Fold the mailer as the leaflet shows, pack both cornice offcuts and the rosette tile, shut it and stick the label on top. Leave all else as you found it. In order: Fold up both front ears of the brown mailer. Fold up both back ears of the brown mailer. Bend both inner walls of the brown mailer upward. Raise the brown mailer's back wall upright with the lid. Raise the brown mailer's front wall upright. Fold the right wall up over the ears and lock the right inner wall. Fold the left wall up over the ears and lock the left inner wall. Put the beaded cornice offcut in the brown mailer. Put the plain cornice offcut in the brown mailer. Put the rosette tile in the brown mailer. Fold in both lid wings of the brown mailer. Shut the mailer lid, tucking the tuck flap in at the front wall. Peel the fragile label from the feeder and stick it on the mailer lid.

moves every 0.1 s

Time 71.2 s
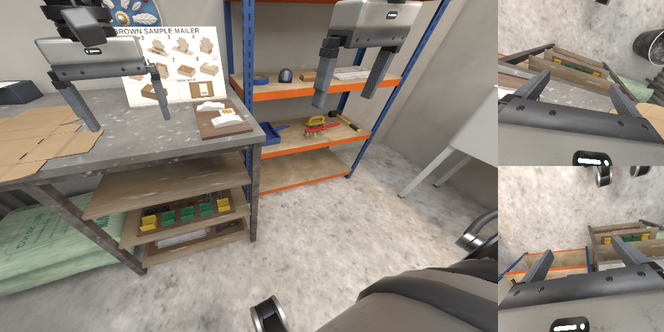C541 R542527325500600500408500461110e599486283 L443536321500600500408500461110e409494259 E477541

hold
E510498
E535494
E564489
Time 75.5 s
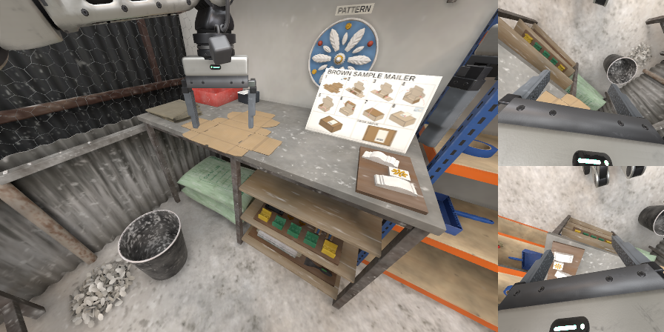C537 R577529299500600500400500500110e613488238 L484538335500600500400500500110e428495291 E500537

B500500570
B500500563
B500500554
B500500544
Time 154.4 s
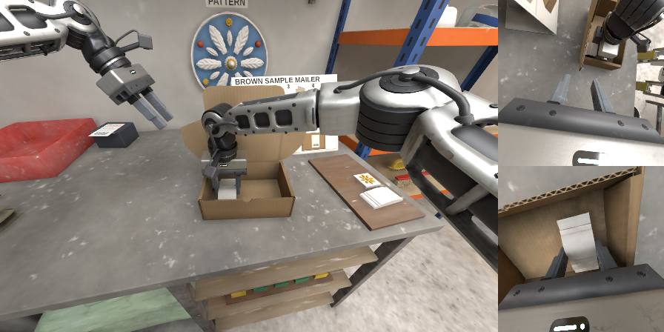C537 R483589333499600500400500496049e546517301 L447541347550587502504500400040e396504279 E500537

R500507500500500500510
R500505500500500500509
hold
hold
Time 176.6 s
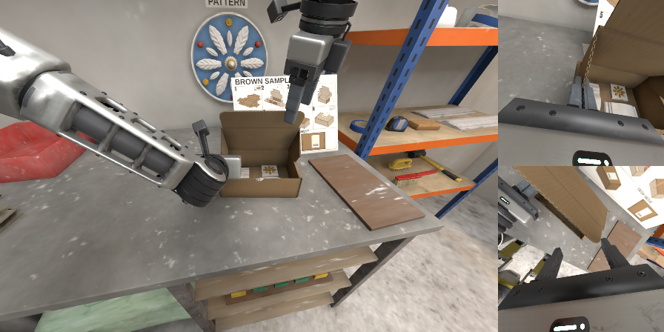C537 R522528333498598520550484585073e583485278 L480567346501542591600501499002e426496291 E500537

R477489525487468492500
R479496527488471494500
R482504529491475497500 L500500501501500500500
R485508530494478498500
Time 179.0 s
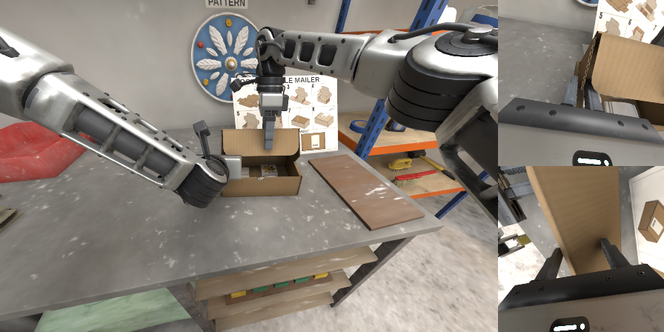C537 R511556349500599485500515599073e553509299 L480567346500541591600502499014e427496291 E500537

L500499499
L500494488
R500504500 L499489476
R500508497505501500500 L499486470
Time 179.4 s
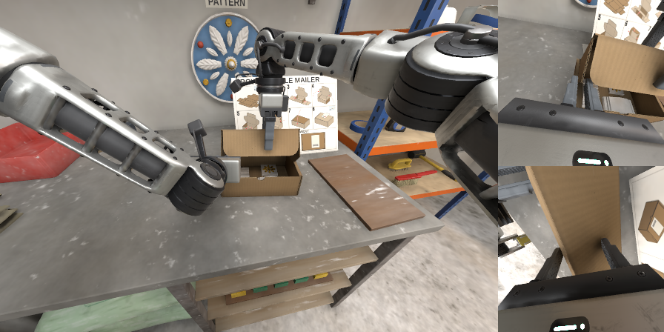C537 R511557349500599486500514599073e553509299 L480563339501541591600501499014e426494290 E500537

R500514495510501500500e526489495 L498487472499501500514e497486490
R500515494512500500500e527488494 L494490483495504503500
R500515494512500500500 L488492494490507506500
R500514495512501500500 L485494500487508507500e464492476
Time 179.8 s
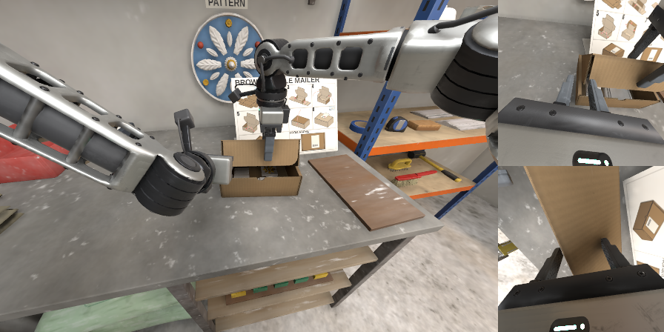C537 R511562346500600505501495600073e564505297 L477559333504550587599506491028e419488283 E500537

R500513495512501500500 L486494499486508507500e462500478
R500513496512500500500 L486494499486509507500e465504480
R500513497512500500500 L486494500486509507500e469505483
R500513497512500500500 L486494500486509507500e474507485
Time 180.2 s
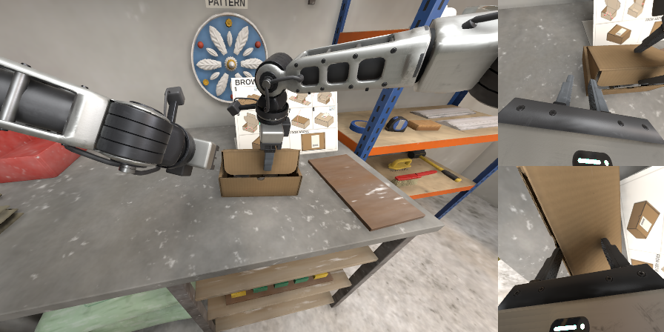C537 R511567344500597523501477597073e571502294 L471557332509567574596513477028e404489275 E500537

R500512498512500500500 L486494500487509508500e479508488
R500508499507500500500 L486494499487509508500
L486495499486509507500
L486495499486509507500
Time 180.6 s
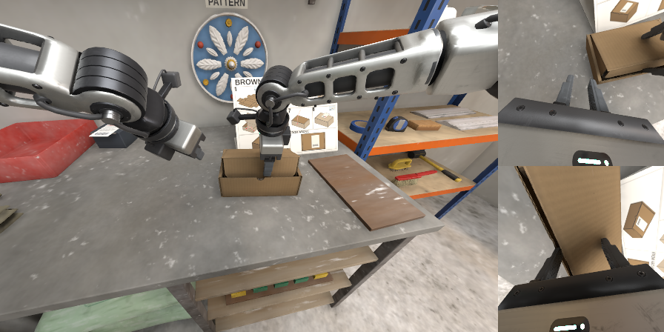C537 R511569344500595532501468595073e572500293 L465554332510581558591516462028e397491270 E500537

L486495499488508507500
L492496499492505505500
hold
hold
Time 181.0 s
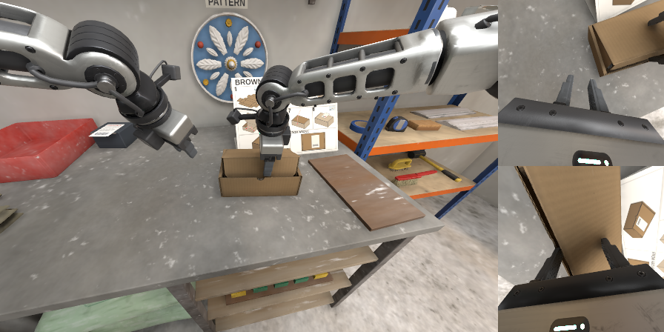C537 R511569344501595532501468595073e572500293 L462552331509587549587517455028e396491269 E500537

hold
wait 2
R501500501493498500500 L478501510503504507512
R501499501486496500500 L457500520506508514500
R500499500482497500500 L447500525507509516500e479519490
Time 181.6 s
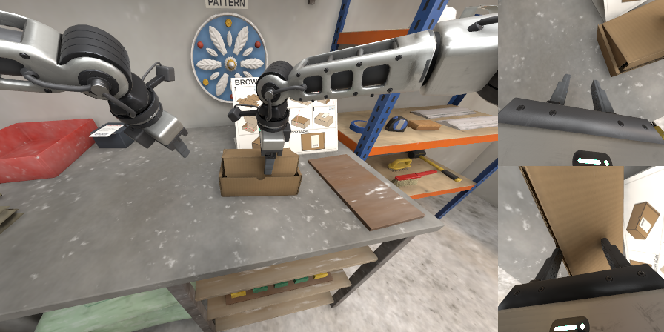C537 R511568344500597523498477597073e572502294 L453552335503585553582528451040e393493267 E500537

R500500498482499500519 L448500525507508516500e479522491
R500504493485500499500 L448501524507508517500e479526492
R500508488489500499500 L449501523507508517500e481525491
R500511490 L449502523507509517500e482525490
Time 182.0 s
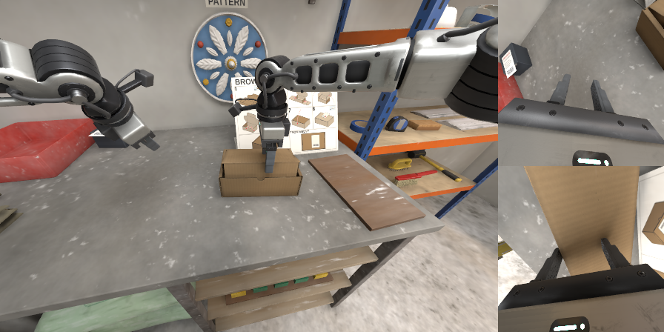C537 R511568342500600503498497600078e568505296 L431552345490578562566551445040e384504263 E500537

R500513494 L449503523507509517500e484525490
R500515498 L449505524507508516500
R500515499 L450506524506508515500e488522490
R500511500 L451507523506507514500
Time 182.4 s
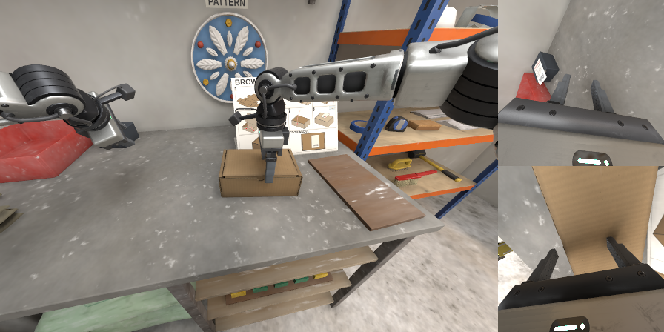C537 R511573340500600502498498600092e568508297 L409555356482569570545570444040e378514259 E500537

R501502500499500500468 L451509522505506512500
R503481501 L452511522505505510500
R509463503499500500460 L452512522504505510500
R524465509500500500467 L452513521504505510500
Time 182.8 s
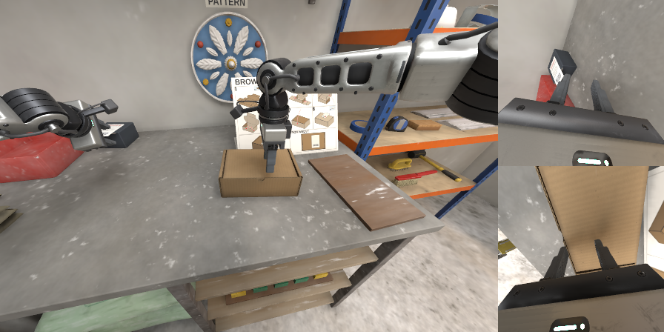C537 R513566341500600501498499600050e569505296 L389559365477560577528579446040e375520256 E500537

R540480516 L453514522505505510500
R549492519 L454515522505505510500
R550495520 L455514522504506510500
R550497520e519503494 L457513520504505510500e505512513
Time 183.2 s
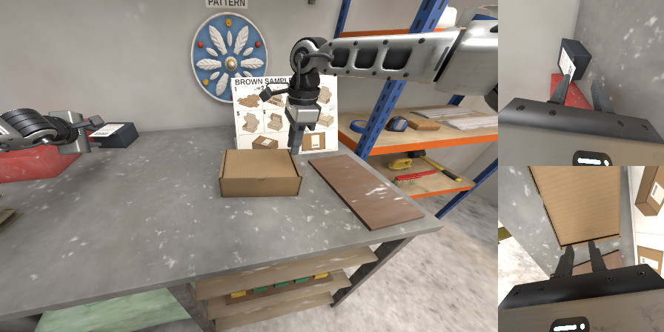C537 R532561348500600501498499600028e579505293 L368565374475551582511586450040e376523259 E500537

R547498518e515503495 L462511518504504508500e505512514
R529498511e509503497 L475508512503503505500
R510499504e502501499 L488503507502502503500
L496501503
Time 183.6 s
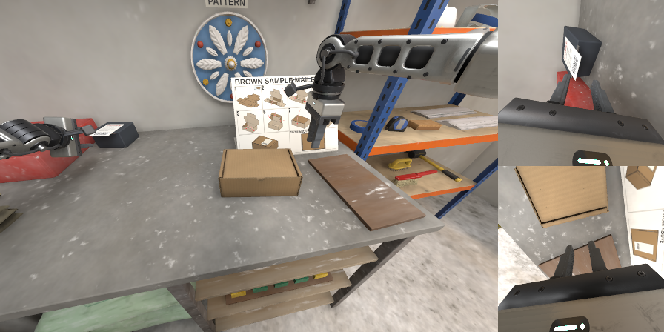C537 R545560353500600501497499600028e583506291 L356568380474546585501588453040e377526263 E500537

R499500500500500500500
hold
hold
hold
hold
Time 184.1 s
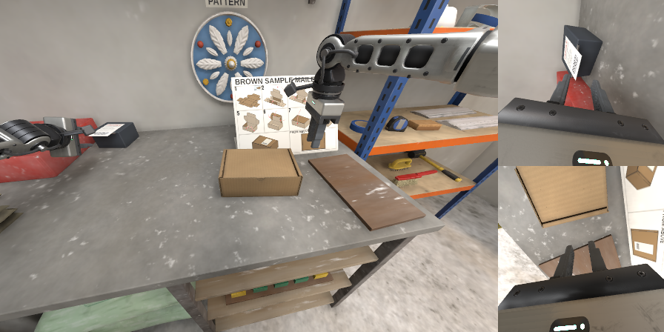C537 R545560353500600501497499600028e583506291 L356568380474545585500588453040e378526263 E500537

L498502510
L496504521e514503523
L496505525499501500500e518505527
L496504525
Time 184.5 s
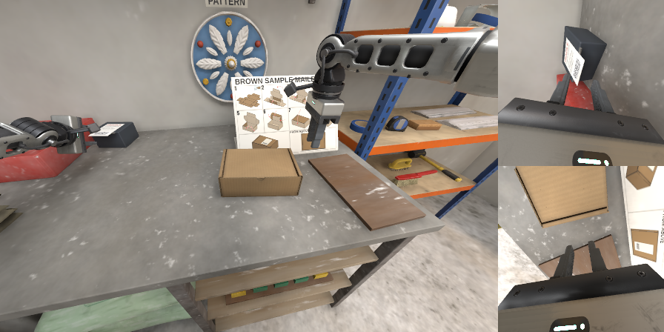C537 R545560353500600501497499600028e583506291 L355570387475546585500588453040e382527271 E500537

L495501525
L495502523
L496502513
L498501504500500500500
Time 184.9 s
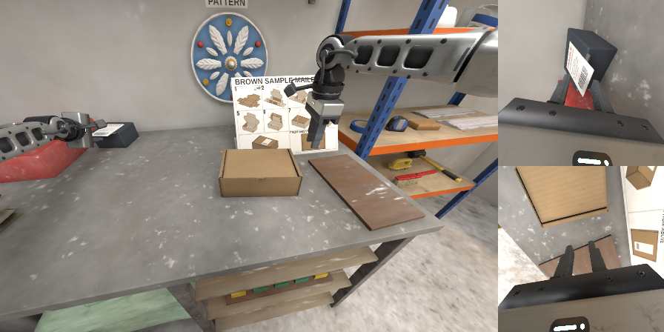C537 R545560353500600501497499600028e583506291 L353571396475546585500588452040e391534282 E500537

hold
L500500500501500500460
hold
L499500500500500500500
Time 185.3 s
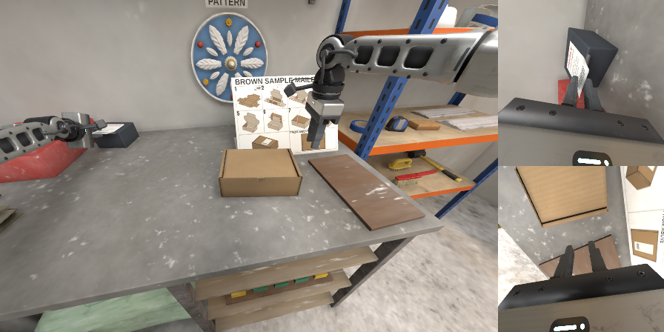C537 R545560353500600501497499600028e583506291 L353571396475545586500588453000e391535282 E500537

hold
hold
hold
L500500499
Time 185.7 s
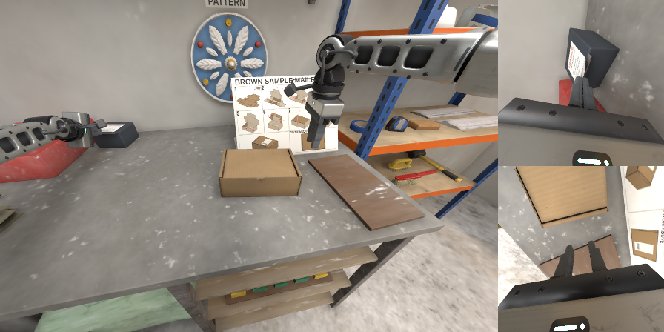C537 R545560353500600501497499600028e583506292 L353570396475545586500589454000e392535282 E500537

L500494499
L500487499
L500480499
L500479498
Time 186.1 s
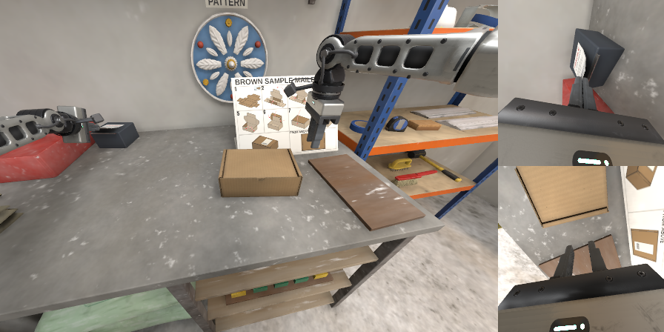C537 R545560353500600501497499600028e583506292 L353565396475546586500588453000e391532282 E500537

L504469496
L511459492
L525467488
L537484486
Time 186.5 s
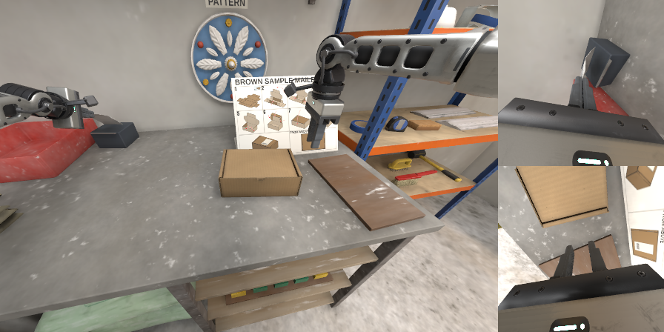C537 R545560353500600501497499600028e583506292 L361552392475546585500588453000e386522275 E500537

L546496485e487488480
L550499484e490494485
L552499484e493497489
L553500485500499500500
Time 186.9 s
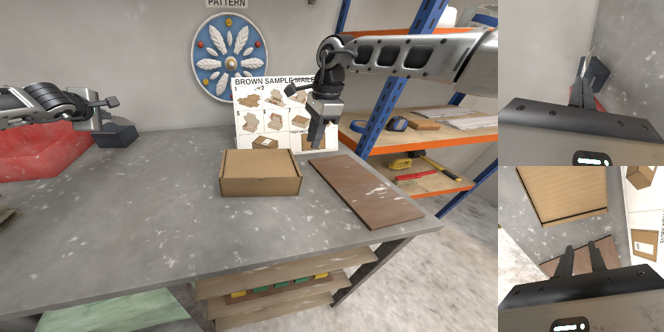C537 R545560353500600501497499600028e583506292 L382551385475546585500588453000e382518268 E500537

L553500485
L553501485
L552501485
L552501485e508493509
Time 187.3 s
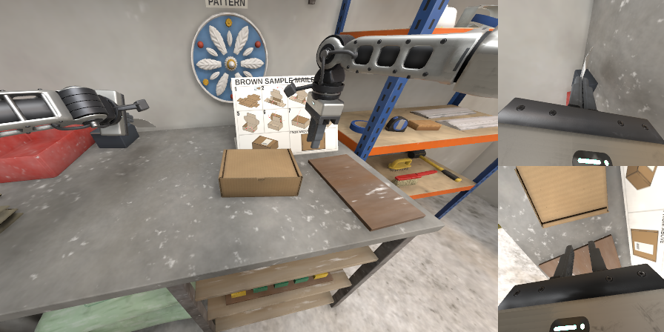C537 R545560353500600501497499600028e583506292 L404551378474546585501588453000e382517269 E500537

L552501484e511491512
L552501484e514491515
L552501485
L553501485
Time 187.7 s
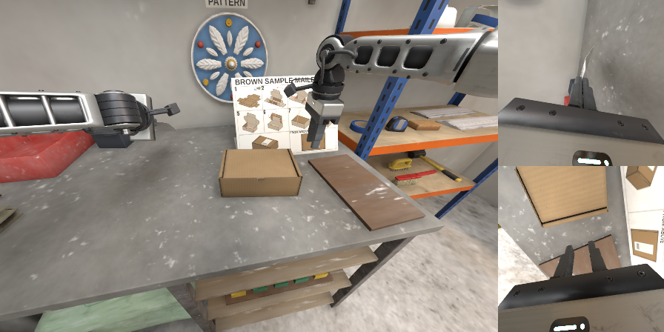C537 R545560353500600501497499600028e583506292 L426551371474546585501588453000e388514275 E500537

L553501484
L552501484
L552501484e532486522
L552501484e535485521
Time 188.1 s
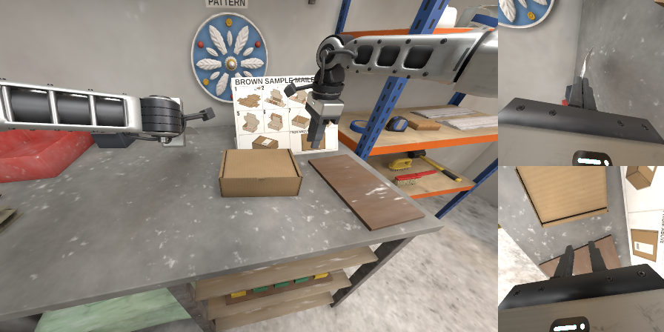C537 R545560353500600501497499600028e583506291 L449552364474546585501588453000e399510284 E500537

L552500484500499500500e538489521
L552501485e540494521
L552501485e542496519
L552501484e544496516
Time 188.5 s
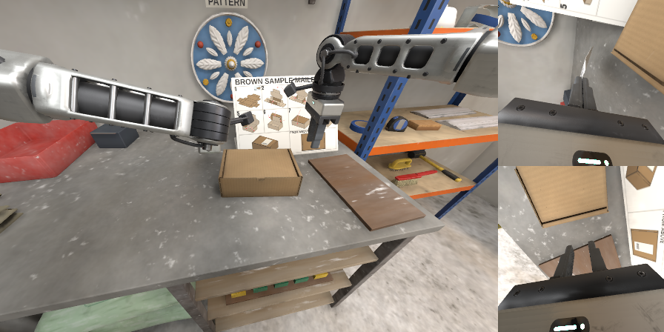C537 R545560353500600501497499600028e583506292 L471552357474546585501588453000e416506293 E500537

L552501484
L552501484
L552501484
L552500484
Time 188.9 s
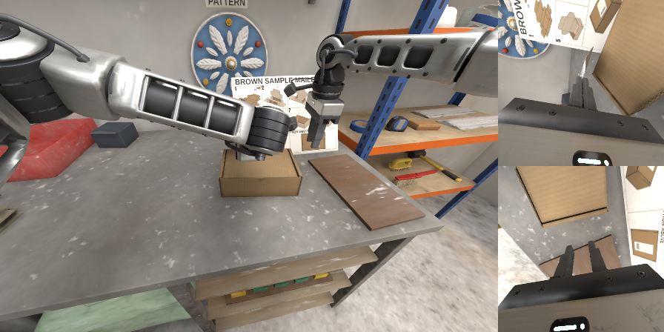C537 R545560353500600501497499600028e583506291 L493552351473546585501588453000e437506298 E500537

L552501484
L551501484
L536500489
L515500495
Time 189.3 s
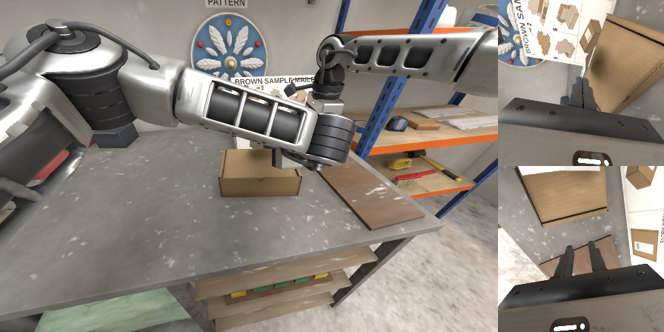C537 R545560353500600501497499600028e583506292 L511552345473546585501588453000e456508298 E500537

hold
hold
hold
L500500500
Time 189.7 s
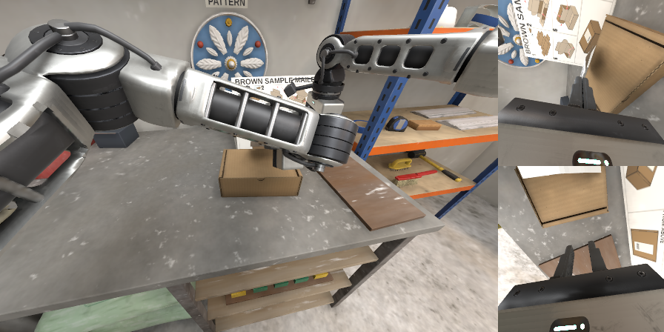C537 R545560353500600501497499600028e583506292 L511552345474546585501588453000e456508298 E500537

L500503500
L501513501
R495501501 L501523499500499499500
R478503503 L501527493
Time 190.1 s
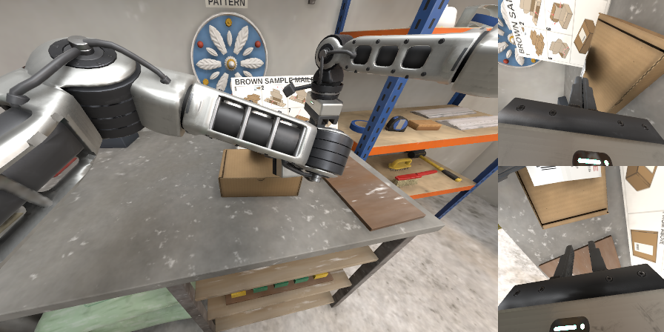C537 R543560353500600501498499600028e582506292 L511559345473546585502588453000e457511298 E500537

R461505504 L501525489
R454506505 L500520490
R454507505 L500516494
R454507505499500501500 L500514496
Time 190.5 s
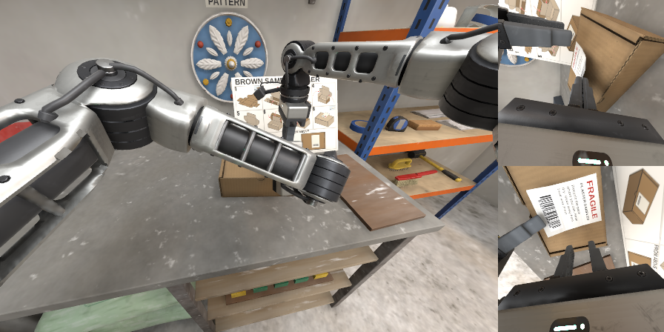C537 R524563355500600500497500600028e569508297 L512567341473546585502588453000e459515299 E500537

R457510503 L500512496
R467519500 L500507497
R478527497
R490527497
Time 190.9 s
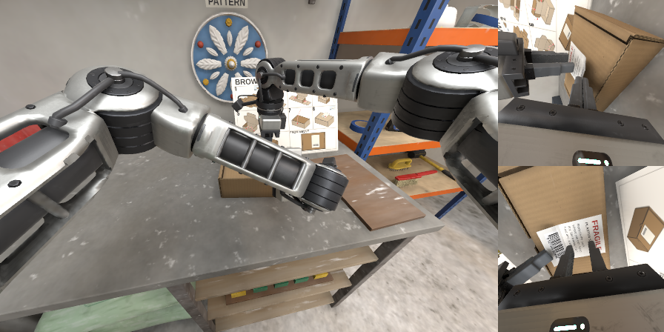C537 R511571355500600500497500600028e558513300 L511570340473546585502588453000e460517299 E500537

R497521498 L500500500500500500512
R501511499 L500499500
L500498498
L501497492497500500500
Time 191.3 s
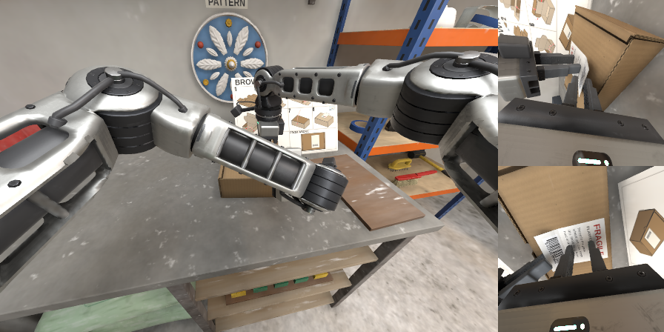C537 R511573355499600501498499600028e558514300 L511570340473546585502588453012e460517300 E500537

L501495486495500500500
L500495485494500500500
R501506499 L496494485494502499528
R501500498 L485492486496507496500e473478499
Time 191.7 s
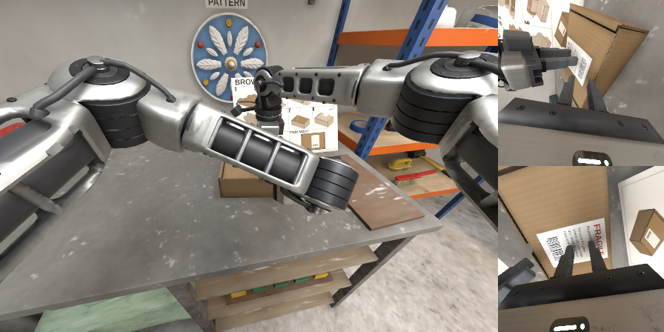C537 R511573355499600501498499600028e558514300 L510567333476553581502584446038e458515299 E500537

R501494495 L473490487497511492536e454473498
R501492488 L468488489496512491500
R501493482e513487495 L470487492494511491500
R501498479 L472488495492510491500
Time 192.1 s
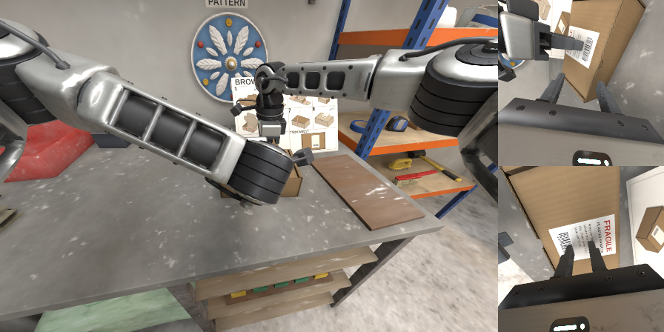C537 R511571349500600500497500600028e562511299 L498562328497560580503580440060e435506298 E500537

R501503481 L472487497491509491500
R500511489 L472487498490509492500
R500515497 L472486498490509492500
R500511500 L472486499490509491500
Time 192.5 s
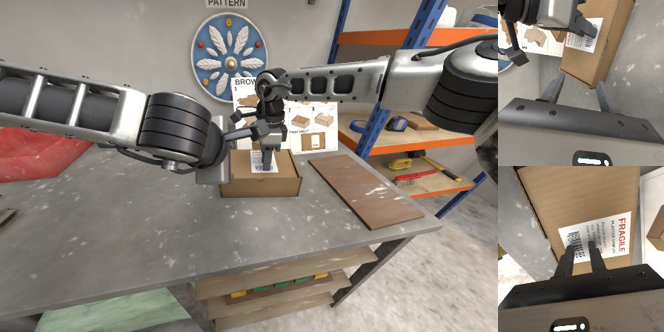C537 R511574346499600501498499600028e565510298 L486556327516570569503570428060e408507290 E500537

R501503500 L475489499491508492500
R504486500 L485495501494505496500
R511470500499499500532
R523466499
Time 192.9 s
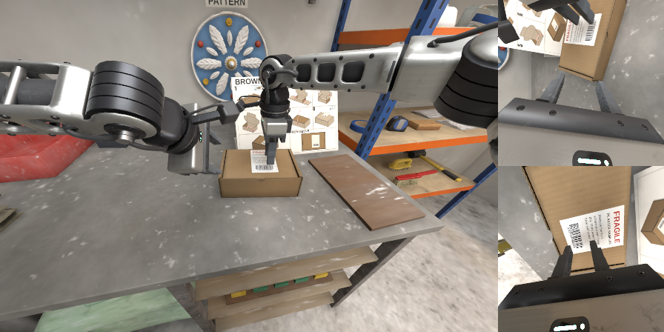C537 R514566345499600500497500600049e567507297 L481553327525574563502564423060e396510281 E500537

R534474497500500500500
R541481497
R543483497
R543484497e529492485
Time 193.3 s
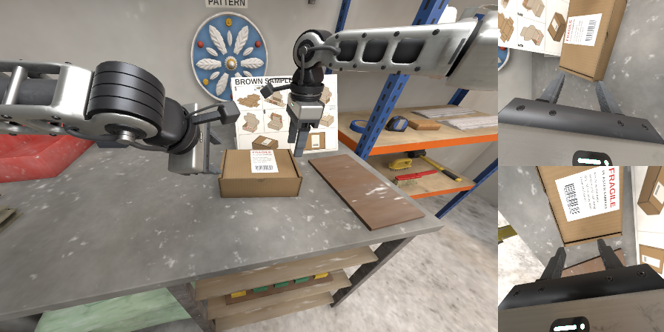C537 R532557344499600500497500600060e580503292 L481553327524574563502564423060e396510282 E500537

R543485497
R543485497
R538486498
R522492498
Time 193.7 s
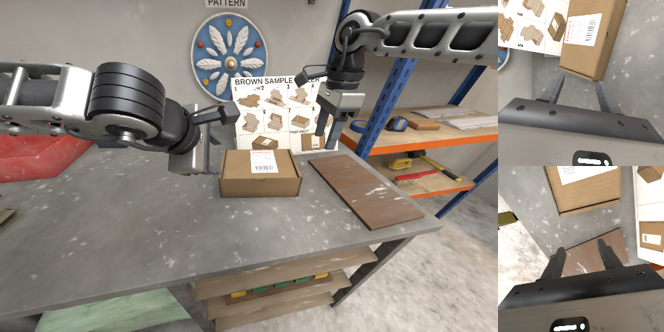C537 R548551343499600500497500600060e591502285 L481554327524574563502564423060e396510282 E500537

hold
hold
hold
hold
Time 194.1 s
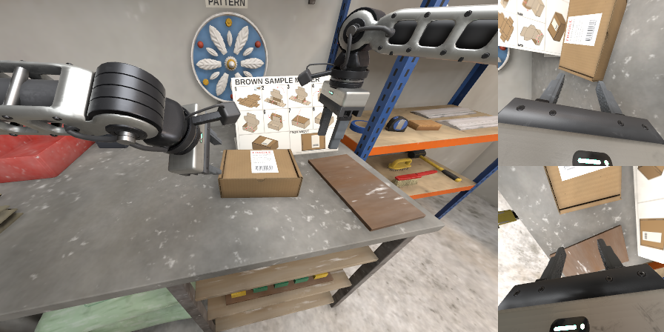C537 R549551343500600500497500600060e592502285 L481554327524574563502564423060e396510282 E500537

hold
hold
hold
hold
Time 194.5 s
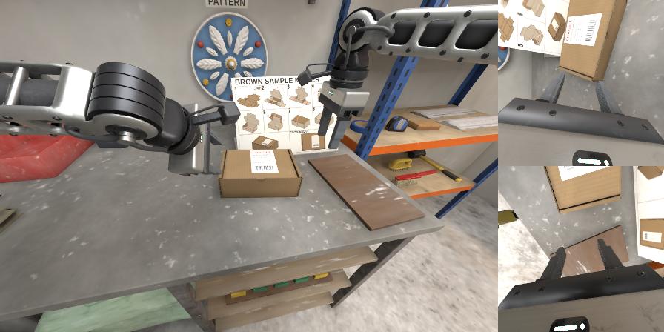C537 R549551343500600500497500600060e592502285 L481554327524574563502564423060e396510282 E500537

hold
